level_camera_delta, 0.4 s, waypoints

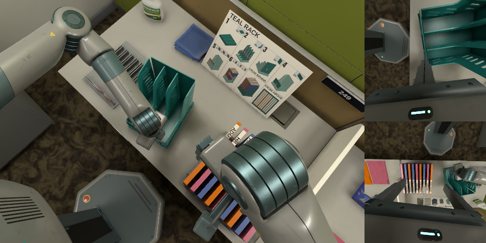R 86 531 18, 0 100 0, -63 0 77, 128. L -104 977 203, 1 100 1, 49 -2 87, 1. Camera 1139, 0 96 27, 100 0 0

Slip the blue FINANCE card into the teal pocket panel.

L500520502501500500499
